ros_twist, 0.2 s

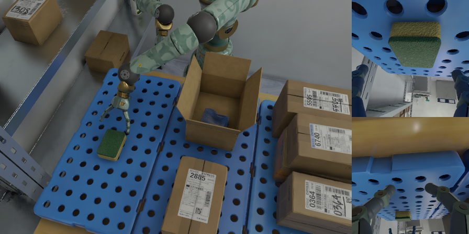R 352 97 93, 36 37 -86, -70 71 0, 30, tips 0 -21 97, 0 20 97. L 620 292 110, 57 35 -75, -58 81 -6, 83, tips 0 49 96, 0 -48 97. Camera 689 795 855, -28 -48 -83, -87 50 0

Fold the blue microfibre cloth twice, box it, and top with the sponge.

right_twist: {linear: {x: -0.001, y: -0.001, z: 0.001}, angular: {x: 0.00, y: 0.00, z: 0.00}}
right_gripper: {position: 0.030}
right_thumb: {thumb_x: 0.000, thumb_y: 0.000, thumb_z: 0.000}
right_index: {index_x: 0.000, index_y: 0.000, index_z: 0.000}
left_twist: {linear: {x: 0.031, y: 0.029, z: -0.101}, angular: {x: 0.03, y: -0.02, z: 0.00}}
left_gripper: {position: 0.083}
left_thumb: {thumb_x: 0.000, thumb_y: 0.000, thumb_z: 0.000}
left_index: {index_x: 0.000, index_y: 0.000, index_z: 0.000}
